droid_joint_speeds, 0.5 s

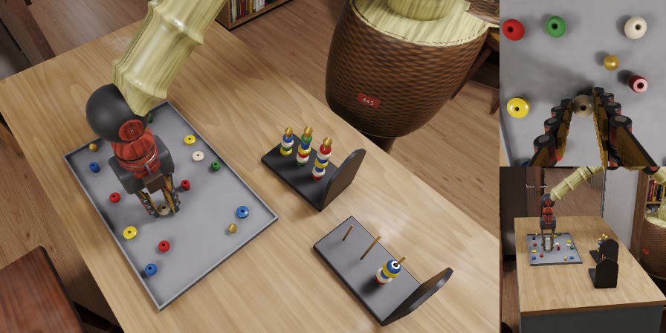R joints 18 52 22 54 0 52 -89, 750 -237 38, 0 0 -100, -94 34 0, 25. Torso joints 293. Base. Camera 920 93 668, -46 -31 -83, -55 84 0

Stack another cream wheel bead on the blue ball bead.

[-0.12, -0.35, 0.04, 0.25, 0.00, 0.06, 0.12, 0.83, 0.000, 0.000, 0.000, 0.000]
